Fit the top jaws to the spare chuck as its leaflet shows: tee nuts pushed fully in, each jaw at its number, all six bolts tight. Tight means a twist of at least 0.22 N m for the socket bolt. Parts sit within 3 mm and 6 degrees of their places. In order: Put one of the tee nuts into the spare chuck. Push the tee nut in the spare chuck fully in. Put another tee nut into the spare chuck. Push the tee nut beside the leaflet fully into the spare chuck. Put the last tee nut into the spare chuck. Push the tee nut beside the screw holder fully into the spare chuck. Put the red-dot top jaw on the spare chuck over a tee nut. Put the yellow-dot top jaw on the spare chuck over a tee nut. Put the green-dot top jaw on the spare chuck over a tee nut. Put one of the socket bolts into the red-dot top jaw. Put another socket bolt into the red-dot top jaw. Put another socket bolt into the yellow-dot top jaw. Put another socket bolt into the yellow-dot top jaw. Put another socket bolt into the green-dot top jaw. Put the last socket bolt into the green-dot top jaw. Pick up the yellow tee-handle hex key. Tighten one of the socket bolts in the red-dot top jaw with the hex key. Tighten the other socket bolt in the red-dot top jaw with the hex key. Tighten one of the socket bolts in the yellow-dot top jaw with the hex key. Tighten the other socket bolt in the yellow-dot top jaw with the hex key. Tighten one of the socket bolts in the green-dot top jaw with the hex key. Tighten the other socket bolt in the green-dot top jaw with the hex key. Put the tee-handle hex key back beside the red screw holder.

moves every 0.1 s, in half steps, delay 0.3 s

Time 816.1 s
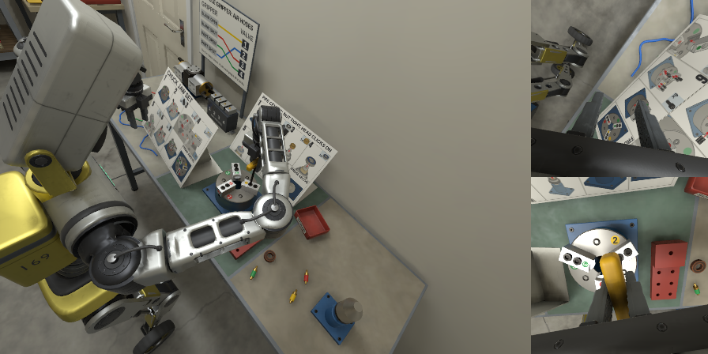C549 R521654388500600500554500416017e525612317 L415655422500600500540500592043e346616434

R498500499500566500500
hold
R500500500500504500500
hold
hold
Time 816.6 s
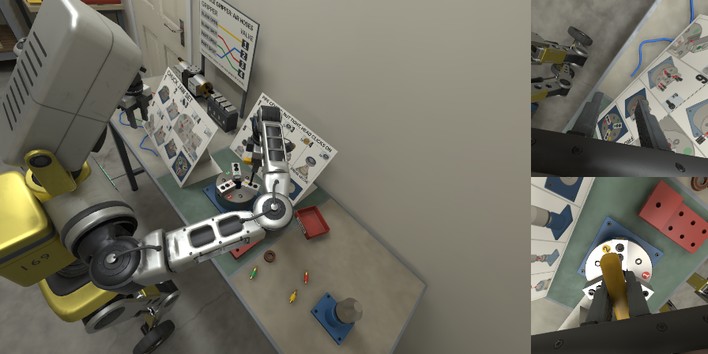C549 R521654388500600500495500400017e525611317 L415655422500600500540500592043e346616434

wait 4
R500502500
hold
hold
R500502500500544500500e498492499
R500502500500590500500
R500500500502604501500
R500500500502604501500
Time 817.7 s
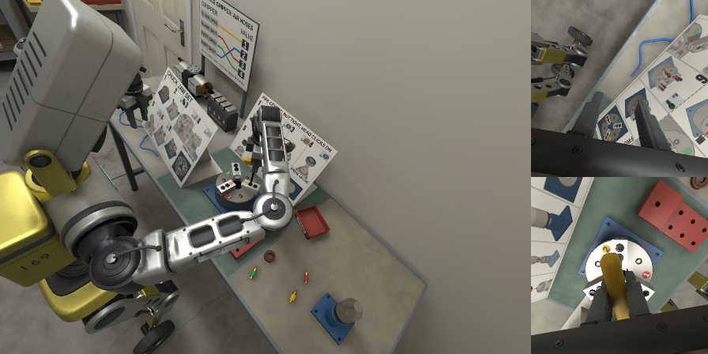C549 R521654388500600500481500402017e525610317 L415655422500600500540500592043e346616434

R500500500500606500500
R499500502500606500500
R499500502500606500500
R500500500500606500500e498486496
R500500500500604500500
